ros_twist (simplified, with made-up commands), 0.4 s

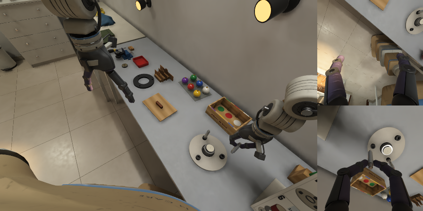R 400 -206 952, 9 0 -100, -1 100 0, 9, tips 0 -12 145, 0 14 146. L 311 266 1174, 0 0 -100, 0 -100 0, 126, tips 0 75 146, 0 -74 147. Base. Camera 89 26 1466, 60 21 -77, 33 -94 0

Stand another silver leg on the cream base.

right_twist: {linear: {x: -0.076, y: 0.214, z: -0.055}, angular: {x: 0.01, y: -0.17, z: 0.54}}
right_gripper: {position: 0.000}
right_thumb: {thumb_x: 0.000, thumb_y: 0.000, thumb_z: 0.000}
right_index: {index_x: 0.000, index_y: 0.000, index_z: 0.000}
left_twist: {linear: {x: 0.000, y: 0.001, z: 0.000}, angular: {x: 0.00, y: 0.00, z: 0.00}}
left_gripper: {position: 0.126}
left_thumb: {thumb_x: 0.000, thumb_y: 0.000, thumb_z: 0.000}
left_index: {index_x: 0.000, index_y: 0.000, index_z: 0.000}
cmd_vel: {linear: {x: 0.000, y: 0.000}, angular: {z: 0.000}}
